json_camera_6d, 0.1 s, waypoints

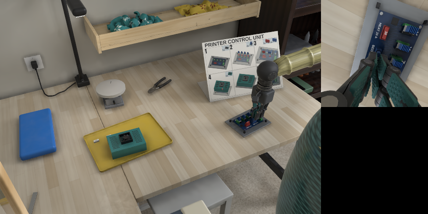R 446 33 1389, 3 78 62, -54 -51 67, 4. Camera 958, -4 -78 -62
{"arm": {"position": [0.446, 0.033, 1.389], "rotation": [-0.843, 0.350, -0.408, -0.537, -0.512, 0.670], "gripper": 0.004}}

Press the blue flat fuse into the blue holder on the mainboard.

{"arm": {"position": [0.447, 0.038, 1.393], "rotation": [-0.833, 0.361, -0.420, -0.553, -0.506, 0.662], "gripper": 0.000}}
